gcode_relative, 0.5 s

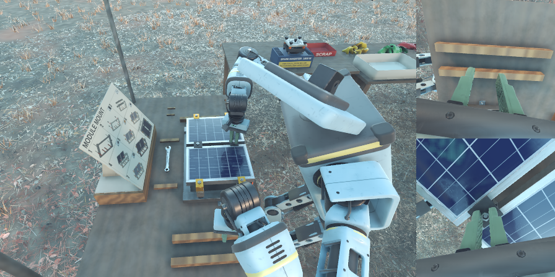R 362 -148 930, 0 0 -100, 95 -30 0, 12. L 365 331 988, 1 0 -100, 100 1 1, 34. Base. Camera 405 607 1643, 8 -72 -69, -99 -10 0

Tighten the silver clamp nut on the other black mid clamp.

T1 G91 G1 X0.0 Y0.1 Z-0.3 A-0.1 B-0.1 C-54.0 S7.0
